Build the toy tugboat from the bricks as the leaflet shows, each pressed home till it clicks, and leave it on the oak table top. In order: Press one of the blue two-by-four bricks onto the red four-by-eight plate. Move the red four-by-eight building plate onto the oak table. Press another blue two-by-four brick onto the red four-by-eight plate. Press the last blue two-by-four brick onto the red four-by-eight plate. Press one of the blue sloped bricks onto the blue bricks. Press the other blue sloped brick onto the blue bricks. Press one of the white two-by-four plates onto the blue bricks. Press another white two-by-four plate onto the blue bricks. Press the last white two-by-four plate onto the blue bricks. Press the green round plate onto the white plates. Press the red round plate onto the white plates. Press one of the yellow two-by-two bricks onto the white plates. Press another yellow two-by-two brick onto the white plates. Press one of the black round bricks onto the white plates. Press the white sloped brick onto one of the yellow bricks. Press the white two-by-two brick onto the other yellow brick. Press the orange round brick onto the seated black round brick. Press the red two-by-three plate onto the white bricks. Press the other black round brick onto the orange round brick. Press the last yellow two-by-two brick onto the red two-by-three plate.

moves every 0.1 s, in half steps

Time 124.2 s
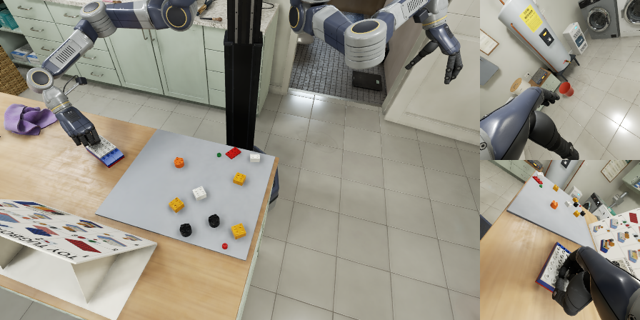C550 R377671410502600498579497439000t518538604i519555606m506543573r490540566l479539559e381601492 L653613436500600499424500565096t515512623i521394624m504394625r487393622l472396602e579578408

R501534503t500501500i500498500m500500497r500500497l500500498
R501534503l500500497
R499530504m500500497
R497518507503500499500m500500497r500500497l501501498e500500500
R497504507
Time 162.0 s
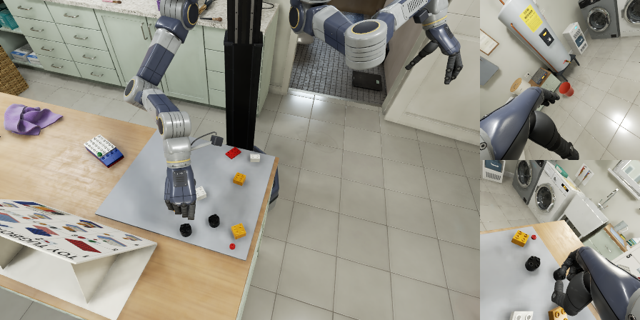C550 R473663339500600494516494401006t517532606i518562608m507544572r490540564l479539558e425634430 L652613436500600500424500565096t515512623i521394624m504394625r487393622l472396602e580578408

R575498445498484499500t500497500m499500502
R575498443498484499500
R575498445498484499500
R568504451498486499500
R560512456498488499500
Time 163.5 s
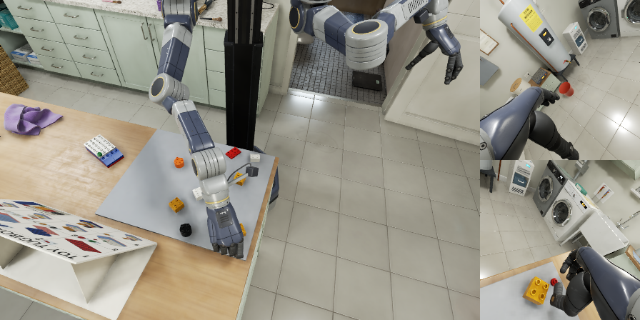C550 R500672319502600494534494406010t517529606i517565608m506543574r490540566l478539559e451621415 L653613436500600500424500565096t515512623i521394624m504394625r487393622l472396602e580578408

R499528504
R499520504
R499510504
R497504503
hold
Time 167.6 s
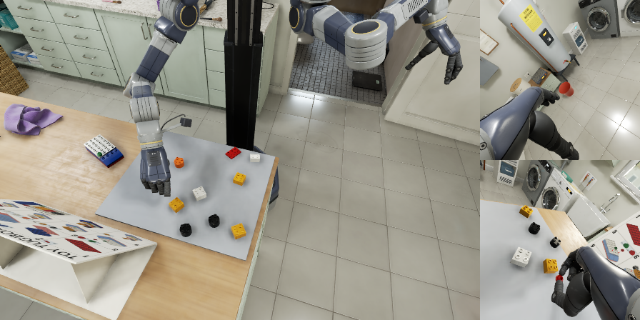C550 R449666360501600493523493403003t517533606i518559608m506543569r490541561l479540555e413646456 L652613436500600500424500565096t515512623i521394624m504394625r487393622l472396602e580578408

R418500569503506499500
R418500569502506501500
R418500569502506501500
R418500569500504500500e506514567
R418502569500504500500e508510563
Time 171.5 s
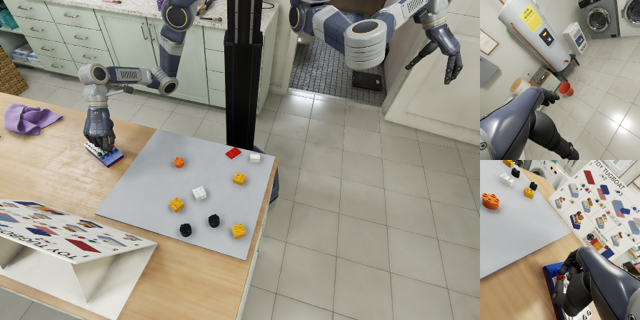C550 R395670404500600494510494401003t517534605i518560608m506543569r490541561l479540555e426658488 L652613436500600500424500565096t515512623i521394624m504394625r487393622l472396602e579578408

R499498502
R499494502
hold
R500498504
R500500504
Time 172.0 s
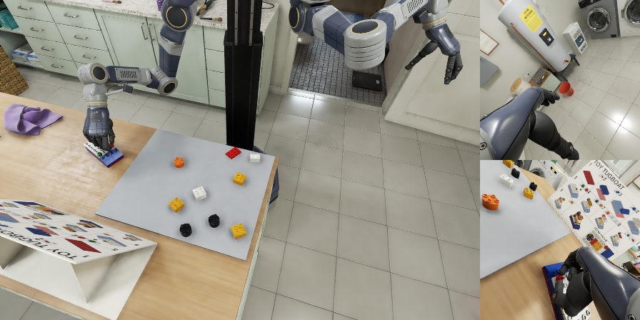C550 R395670404500600494510494401003t517533606i518560608m506543569r490541561l479540555e426658488 L652613436500600500424500565096t515512623i521394624m504394625r487393622l472396602e579578408

R501502503
R500504500
hold
R499502502
hold
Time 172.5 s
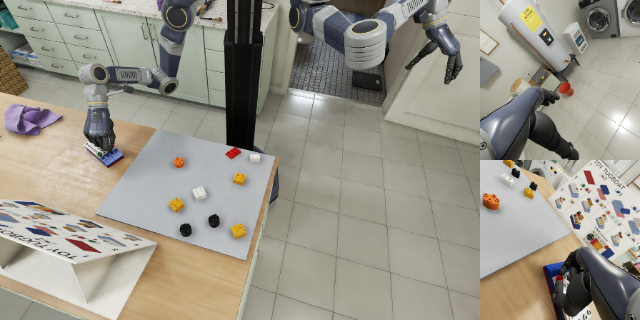C550 R395670404500600494510494401003t517533606i518560608m506543569r490541561l479540555e426659488 L652613436500600500424500565096t515512623i521394624m504394625r487393622l472396602e579578408

hold
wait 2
Ri500499500
R499500502t500500501i500499500
R499498502t500498500i500502500
Rt500497501i500503500
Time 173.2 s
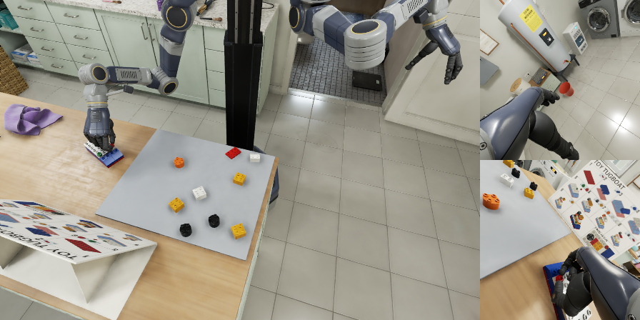C550 R395670404500600494510494401005t517532606i518561608m506543569r490541561l479540555e426659488 L652613436500600500424500565096t515512623i521394624m504394625r487393622l472396602e579578408

R501498503t500498500i500502500
R501494503i499502500m500500502r500500502l500500501
R499484502m500500504r500499503l500499502
R499478502i500501500m500500502l500499503
R501484503m500500502r500500502
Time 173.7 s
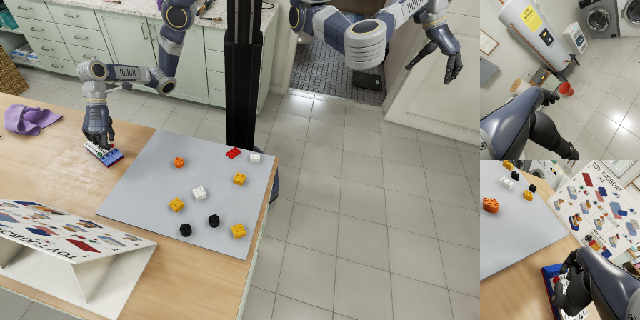C550 R395667404500600494510494401008t517531606i518564608m506543571r490540564l478539558e425658488 L652613436500600500424500565096t515512623i521394624m504394625r487393622l472396602e579578408

Rm500500502r500500502l500500502
Rr500500502
Rm500501502
R499500502t500504500i500495499
R498502506503500499500t500505500
R495502509i500495500
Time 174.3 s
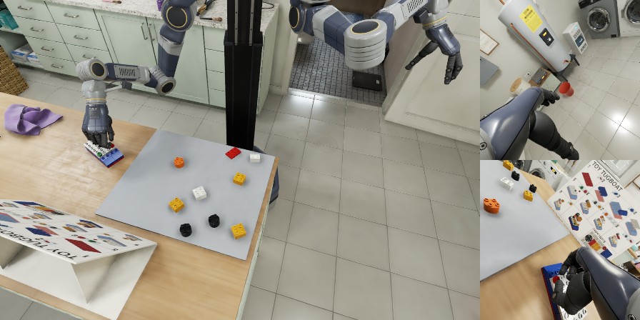C550 R395667405501600495510495401002t517535606i518560608m506544574r490540566l478539559e424658488 L652613436500600500424500565096t515512623i521394624m504394625r487393622l472396602e579578408

R495502509504500500500i500496500
R496502509
R500504506502500501500t500501500i500498500
R500506504t500498500
R499510502t501500499i501497499m500500499r500500499l501500499
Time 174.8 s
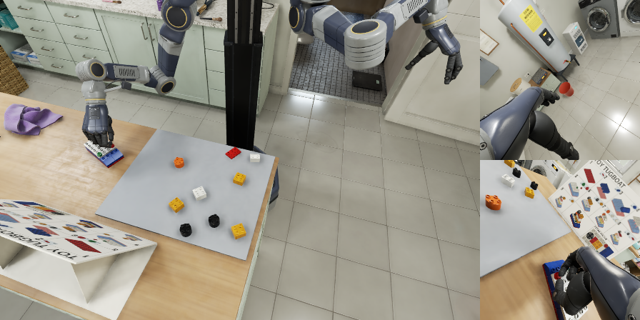C550 R394668406500600497510497401000t517535606i519556608m506544574r490540566l478539559e424658488 L652613436500600500424500565096t515512623i521394624m504394625r487393622l472396602e579578408

R499514502t500502500i500499500m500500501r500500501l501500501
R499518502t500501500i500499500m500500499r499500500l501500500
R499518502t500501500i500499500m500500498r500500498l500500498
R499516504m500500497r500500497
Rm500500497r500500497l500500497
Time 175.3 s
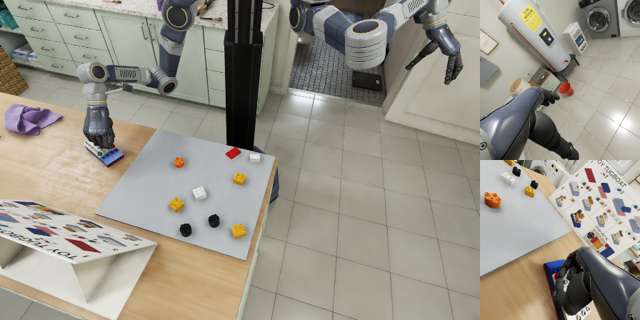C550 R394670406500600496510496401000t518537606i520553604m506544571r490540563l479539557e426658488 L653614436500600500424500565096t515512623i521394624m504394625r487393622l472396602e579578408

R498506506m500500497r500501498l500501498
R498498506r500501498
R499492504m500500498
R501488503t500501501i499503503m500500505r500499504l501498503
R501490503i499503502
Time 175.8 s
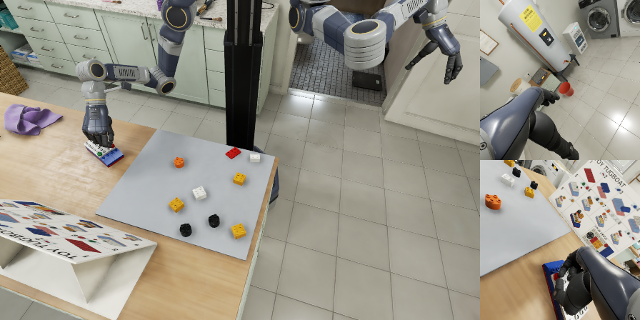C550 R394668406500600497510497401000t518538606i519555608m506543572r490540564l479539557e424658488 L652613436500600500424500565096t515512623i521394624m504394625r487393622l472396602e579578408

Rr500499503
Rr500500501l500500501
Rl500501501
hold
R499498502
hold
R500496504
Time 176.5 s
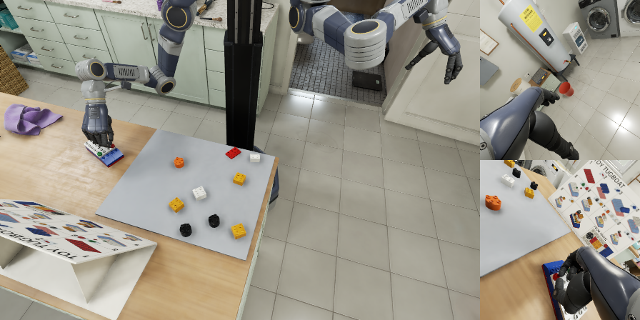C550 R394668406500600497510497401000t518538607i518557609m506544574r490540566l479539559e424658488 L652613436500600500424500565096t515512623i521394624m504394625r487393622l472396602e579578408

hold
R499502504
R499506502
R499512502
R501516503
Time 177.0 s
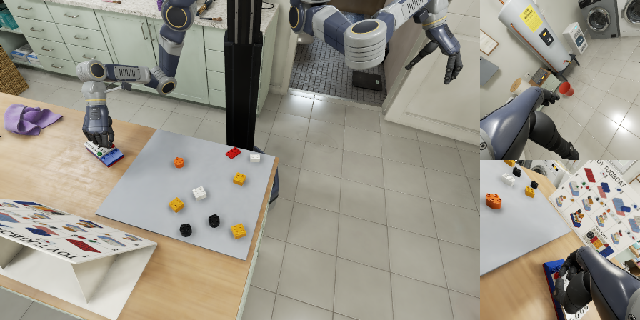C550 R394669407500600497510497401000t518538607i519557608m506544574r490540566l479539559e425658488 L652613436500600500424500565096t515512623i521394624m504394625r487393622l472396602e579578408

R501518503i500499500
R501520503i500500501
R500520504
Ri500501503
R499508504i499501503
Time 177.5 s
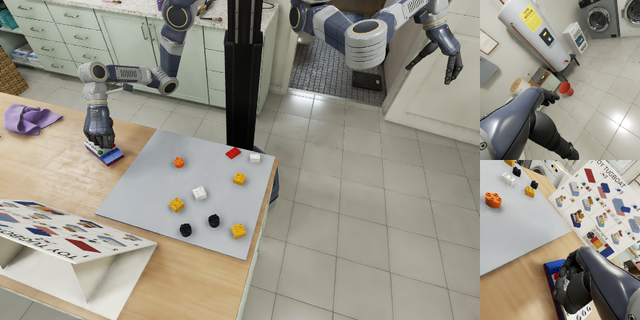C550 R395670406500600496510496401000t518538607i520554604m506544574r490540566l479539559e426658488 L653614436500600500424500565096t515512623i521394624m504394625r487393622l472396602e579578408

R499500504i499502504
R499492504i499502504
R500488504i499503505
R501490503i499502503
Ri500500499
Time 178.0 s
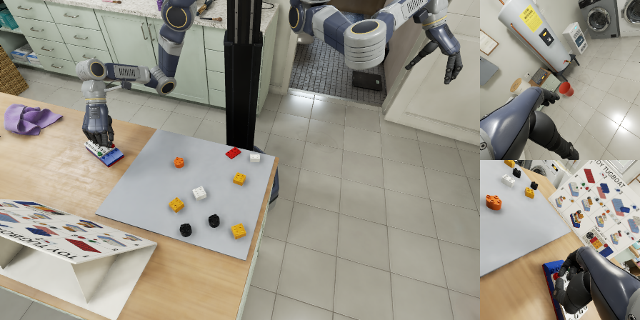C550 R394668407500600497510497401000t518538607i518557610m506544574r490540566l479539559e425658488 L652613436500600500424500565096t515512623i521394624m504394625r487393622l472396602e579578408

R499498502i500499499
Ri500499499
R499496502i500500499
R499486502
R499474502e476490501
R499468502
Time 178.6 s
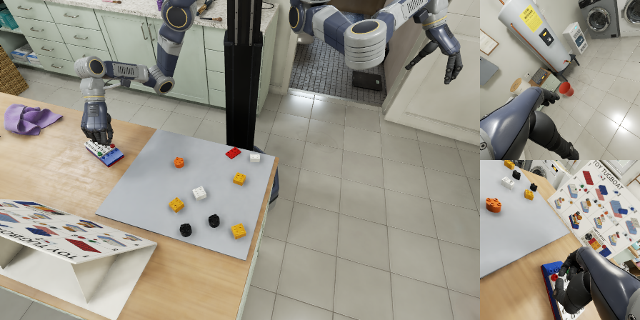C550 R394665407500600497510497401000t518538607i519556608m506544574r490540566l479539559e422657488 L652613436500600500424500565096t515512623i521394624m504394625r487393622l472396602e579578408

R499470502
R501482503
hold
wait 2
Rt500499501i500501503m500500501
Rt500491508i498511511m499500508
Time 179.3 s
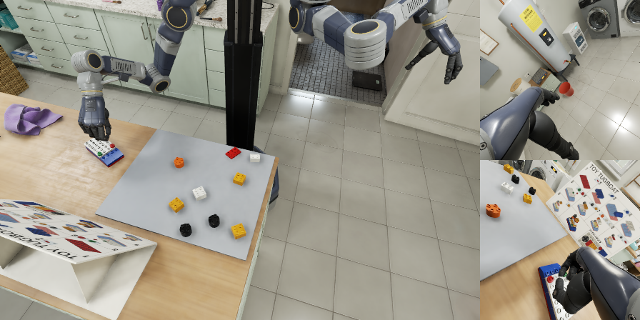C550 R394661407500600497510497401000t518538607i518557609m506544574r490540566l479539559e419655487 L652613436500600500424500565096t515512623i521394624m504394625r487393622l472396602e579578408

Rt500476517i498527517m498511532
Rt500462516i501540513m498541547
Rt499464508i506535504m500554539
Rt499474500m502543517
Rt498488498i505507498m502520502
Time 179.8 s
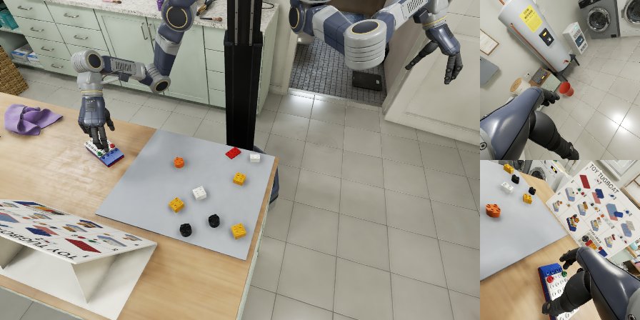C550 R394661407500600497510497401089t517494624i522603625m505593626r490540566l479539559e419655487 L652613436500600500424500565096t515512623i521394624m504394625r487393622l472396602e579578408

Rt498494498i502503499m501513499
Ri501502500
Rt499499500m500506500
hold
hold
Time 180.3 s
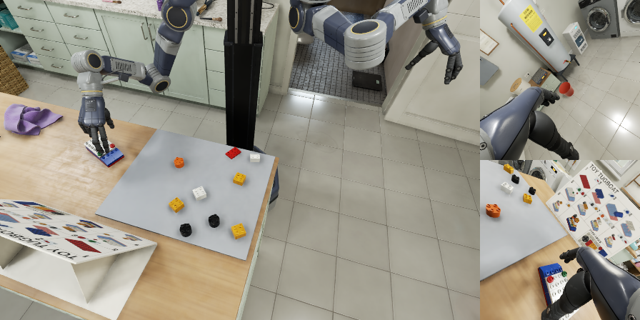C550 R394661407500600497510497401096t515488623i524606624m506606625r490540566l479539559e419655487 L652613436500600500424500565096t515512623i521394624m504394625r487393622l472396602e579578408

Rt500499500
R503498499500498500500t500508501i500496501m500496500
R517498485500494500500t500516501i500488501m500488500
R535496471500488500500t500514501i500486501m500488500
R554496454500484500500i500488500m500488500
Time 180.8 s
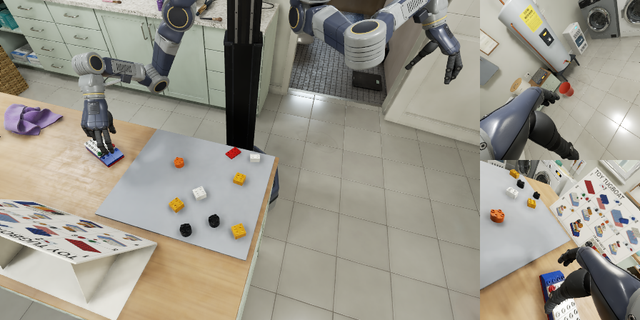C550 R400660402500600497517497401077t515501624i524592626m506595625r490540566l479539559e418655486 L652613436500600500424500565096t515512623i521394624m504394625r487393622l472396602e579578408

R568498440502480501500t500507500i500489500m500488500
R574500434502476501500t500502498i500489500m500488500
R575500432500476500500t500501498i500489500m500488500
R578498431500476500500t500508500i500496500m500495500e476478450
R578498431500474500500t500506500e477474444
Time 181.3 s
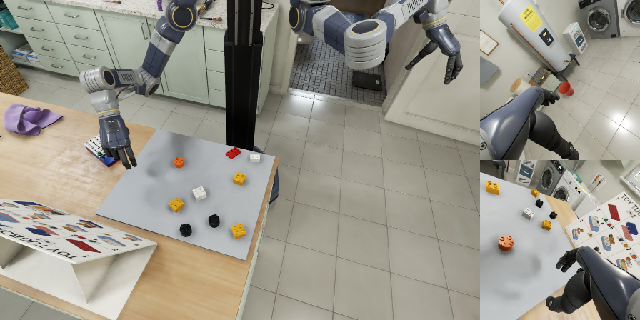C550 R421660383500600499539499408054t515510625i523579626m506579625r490540566l479539559e412651473 L652613436500600500424500565096t515512623i521394624m504394625r487393622l472396602e579578408

R578500431498474499500i500498500m500498500r500501499l500500499e483474438
R578500431498476499500t500501500r500500501l500500501
R577498433500476500500t500504500r500500501l500500501
R578498431500476500500t500503500i500498500m500499500r499500500l501500500
R578498431498476499500t500505500i500498500m500498500r500500498l500500498
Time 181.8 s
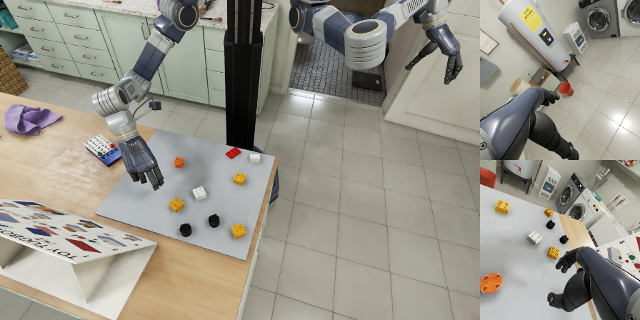C550 R443661364500600500559500420047t515515624i523576626m506577625r490540566l479539560e410642454 L652613436500600500424500565096t515512623i521394624m504394625r487393622l472396602e580578408

R575498432498476499500t500501500i500499500m500499500r500501500l500500499
R569498437498478499500t500501500i500501500m501500500r500500501
R559502446500480500500m500501500l500500501
R536518469500488500500
R515532489497496501500
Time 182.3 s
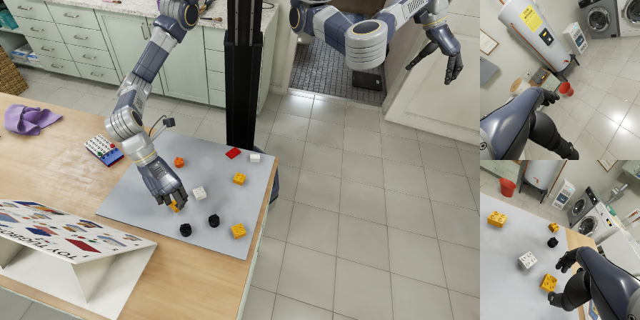C550 R458663350500600501572501431045t515516625i523577626m506577625r490540566l478539559e416634436 L653614435500600500424500565096t515512623i521394624m504394625r487393622l472396602e580578408

R502524501
R497508503498500499500
hold
hold
R499508502e496498500
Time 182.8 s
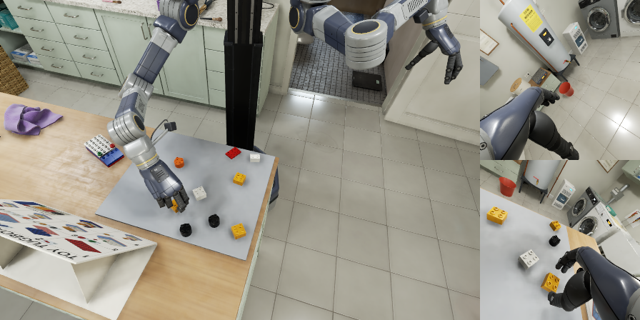C550 R458666350500600500572500431045t515516625i523577626m506577625r490540566l478539560e417636437 L652613436500600500424500565096t515512623i521394624m504394625r487393622l472396602e580578408

R499518502
R499520502
R499518504
R499514504
R499508502
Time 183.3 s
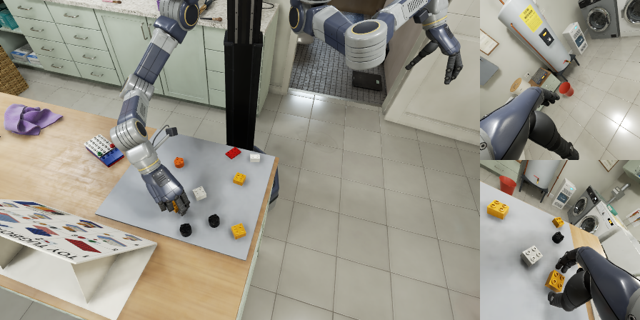C550 R458671350500600500572500431045t515516625i523577626m506577625r490540566l478539560e417637438 L652613436500600500424500565096t515512623i521394624m504394625r487393622l472396602e580578408

hold
R499500502
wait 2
Rt500505500i500495500m500496500
Ri500494500m500495500
Rt500505500i500494500m500495500
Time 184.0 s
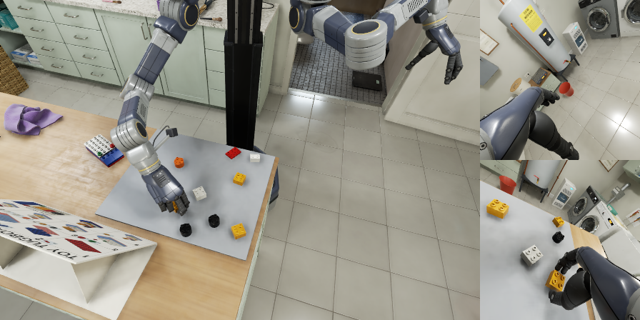C550 R458671350500600500572500431037t515520625i523572626m506573625r490540566l478539560e417637439 L652613436500600500424500565096t515512623i521394624m504394625r487393622l472396602e580578408

Rt500505500i500494500m500495500
Rt500504500i500494500m500495500
Rt500505500i500494500m500495500
Rt500500499i500499500m500495500
Rt500502499i500497499m500499499
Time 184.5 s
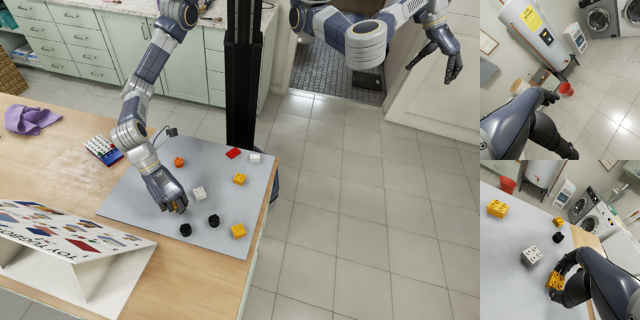C550 R458671350500600500572500431030t515522625i524567626m506567626r490540566l478539560e417637439 L652613436500600500424500565096t515512623i521394624m504394625r487393622l472396602e580578408

Rt501512497i499493498m500496498r500500498l501500499
Rt502522495i499490497m500493497r500500497l501500497
R499494502t503527492i498487496m500490496r500500497
R499472502r500500497l501500497
R495450507t502524493m499489496r500500497
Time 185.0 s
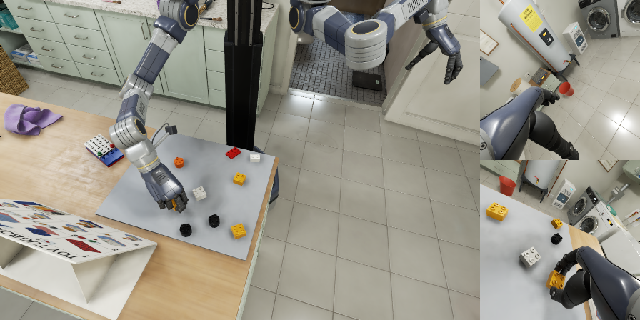C550 R458667350500600500572500431026t515525624i524566626m506567625r490540562l479539556e417636438 L652613436500600500424500565096t515512623i521394624m504394625r487393622l472396602e580578408

R472448523500498500500r500500497l500500498
R445458543r500500497l500500498
R424476559500496500500
R414492568r500501497l500501498e465514557
R411498571501496498500e468514561
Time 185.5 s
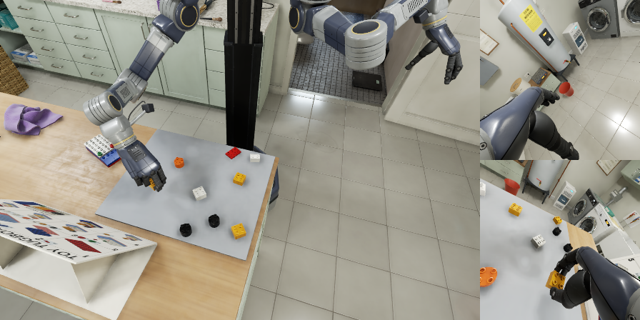C550 R440660364500600499574500432026t515525624i523566626m506567625r490540558l479540553e409638447 L652613436500600500424500565096t515512623i521394624m504394625r487393622l472396602e580578408

R413500571e475514559
R413500570502496501500r500501499l500501499e480510557
R413502570502496501500e482506553
R411500569502496501500
R411500569502496501500r499501499l500501499
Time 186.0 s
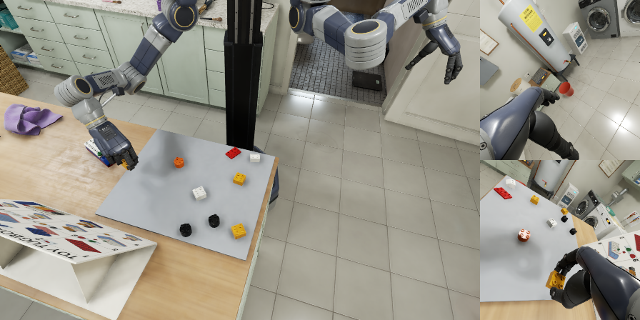C550 R416660382500600500576500435026t515525624i523566626m506566625r490541557l478541552e404641464 L652613436500600500424500565096t515512623i521394624m504394625r487393622l472396602e580578408

R413500570500496500500
R414500568500496500500
R418500563502496501500
R428500558
R446504546502498501500
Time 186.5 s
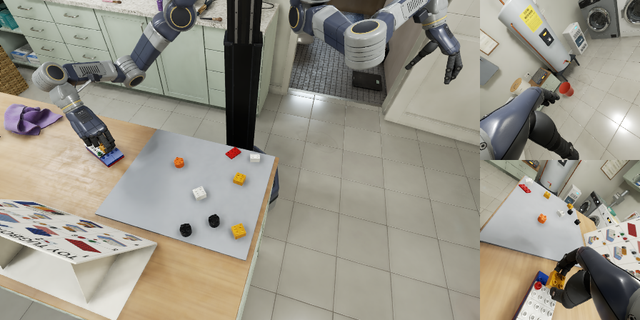C550 R394660399500600500578500437026t515525624i523566626m506566625r490542556l478542551e400641474 L652613436500600500424500565096t515512623i521394624m504394625r487393622l472396602e580578408

R463508531e489492517
R482506514500498500500
hold
R501498503
hold
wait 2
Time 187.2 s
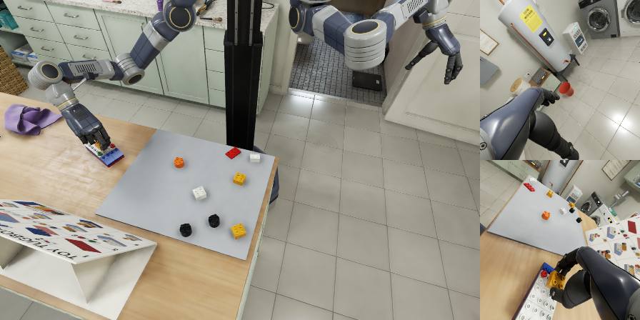C550 R390661402500600500578500438026t515525624i523566626m506566625r490542556l478542551e399640477 L652613436500600500424500565096t515512623i521394624m504394625r487393622l472396602e580578408

R502502501501504498500
R502506501503508497500
R501506503
R501506503500502500500
R501504503
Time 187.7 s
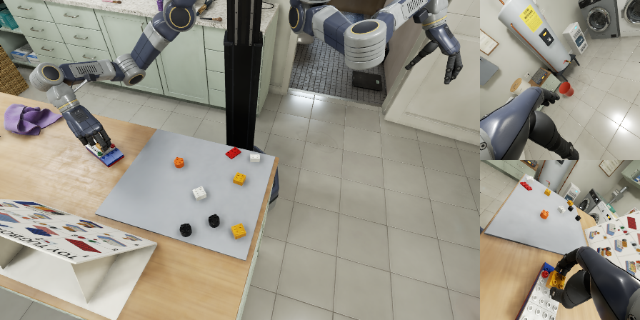C550 R390663402501600501576500435026t515525624i523566626m506566625r490542556l478542551e400640477 L652613436500600500424500565096t515512623i521394624m504394625r487393622l472396602e580578408

R501504503
R501504503
hold
R499502502
R499504502
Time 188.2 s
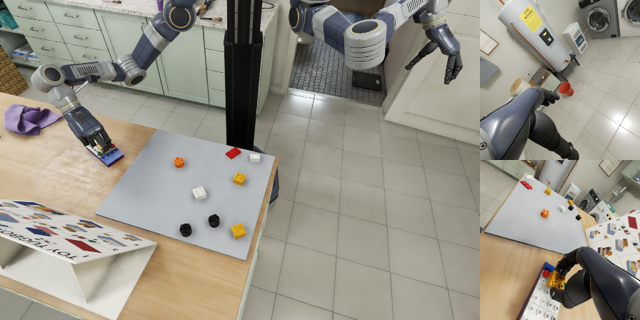C550 R390664402501600501576500435026t515525624i523566626m506566625r490542556l478542551e400641478 L652613436500600500424500565096t515512623i521394624m504394625r487393622l472396602e580578408

R502506501
R501508503
R501512503
R501520503
R501526503
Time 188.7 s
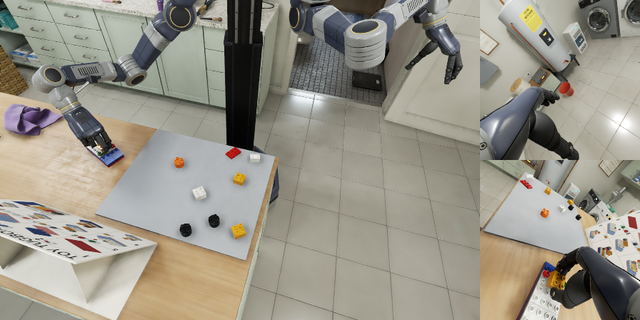C550 R390664402501600500576499435026t514525624i523565625m506566625r490542556l478542551e400641478 L653613436500600499424500565096t515512623i521394624m504394625r487393622l472396602e579578408

R501532503
hold
R499522502
R499514502
R499508502
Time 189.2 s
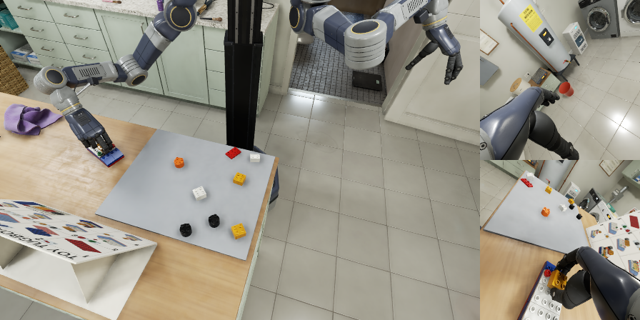C550 R391666402501600501576500435026t514525624i523565625m506566624r490542556l478542551e401642478 L653614436500600500424500565096t515512623i521394624m504394625r487393622l472396602e579578408

R499508502
hold
hold
hold
R499502502
R499496502500500500500
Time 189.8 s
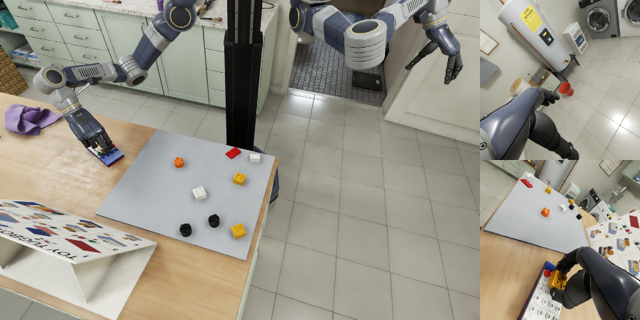C550 R391665402501600501576500435026t514525624i523565625m506566624r490542556l478542551e401642477 L652613436500600500424500565096t515512623i521394624m504394625r487393622l472396602e579578408

R501496503494500504500
R504496506488500508500
R504498506491500507500
R503502503
hold
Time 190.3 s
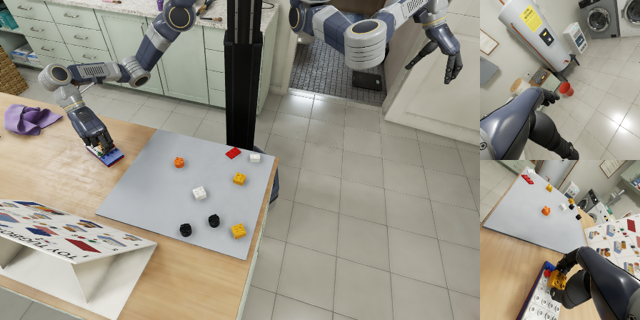C550 R391665402497600495576499435026t514525624i523565625m506566625r490542556l478542551e403644480 L652613436500600500424500565096t515512623i521394624m504394625r487393622l472396602e580578408

R500504500
R500506500
R499508502
R499514502
R499520502
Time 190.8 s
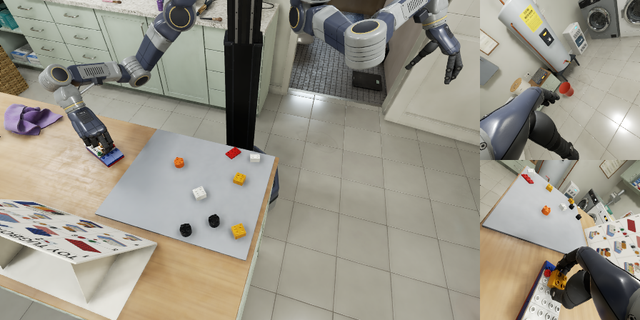C550 R391666402497600495576499435026t514525624i523565625m506566624r490542556l478542551e403644480 L653613436500600499424500565096t515512623i521394624m504394625r487393622l472396602e579578408

R499528502
R499534502
R499534502503500499500
hold
R497526501
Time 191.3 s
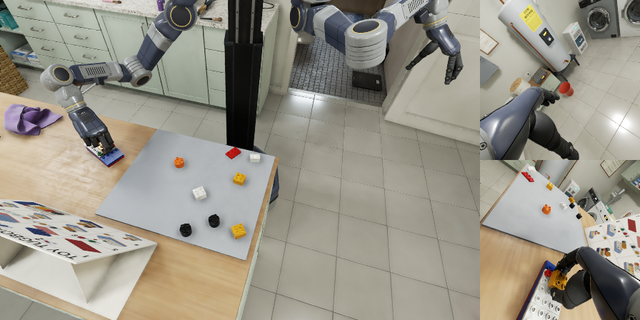C550 R391666402495600495576500435026t513525624i523565625m505566624r490542556l478542551e403644480 L653614436500600499424500565096t515512623i521394624m504394625r487393622l472396602e579578408

R497520501
R499518502
R499518502
hold
hold
R499506502
